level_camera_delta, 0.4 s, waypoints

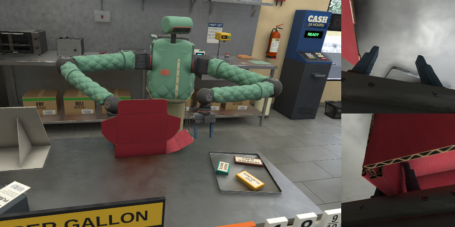R -233 624 1057, 11 90 -43, 97 0 24, 24. L 211 588 1161, 5 98 -21, 97 0 24, 74. Base. Camera 1445, 2 38 93, 100 -6 0

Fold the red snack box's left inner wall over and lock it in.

R501510499497500499500 L484505498499500500486 B500500500
